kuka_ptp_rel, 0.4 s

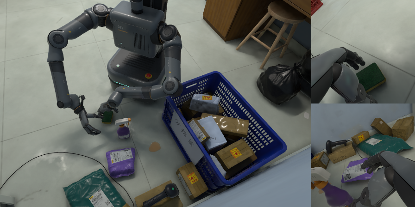R joints 81 41 -122 68 -133 -34 -65, 570 -25 167, -29 78 -55, 94 33 -3, 84, tips 17 -4 124, 28 97 125, 6 97 125, -17 98 121. L joints 59 37 -93 104 57 -39 18, 428 -50 94, -15 12 -98, -31 94 16, 84, tips 17 3 124, 28 -96 125, 6 -98 124, -17 -98 121. Torso joints 9. Camera 930 438 1186, -53 -17 -83, -38 93 5

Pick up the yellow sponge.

R: PTP_REL {A1 14.15, A2 5.89, A3 -7.58, A4 11.34, A5 -1.58, A6 8.75, A7 4.23}
L: PTP_REL {A1 0.27, A2 -0.32, A3 0.06, A4 -0.35, A5 0.89, A6 -0.11, A7 -0.58}
